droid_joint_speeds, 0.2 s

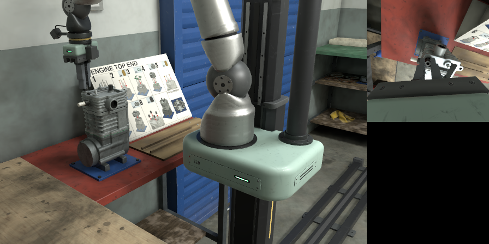R joints 71 13 4 113 -1 54 2, 207 -401 1009, 0 0 -100, -93 -38 0, 12. Torso joints 500. Base. Camera 806 509 1273, -71 -62 -35, -65 76 -1

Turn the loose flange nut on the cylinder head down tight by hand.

[0.01, 0.02, 0.02, -0.03, -0.01, 0.04, 1.99, 1.00, -0.001, 0.000, 0.000, 0.00]
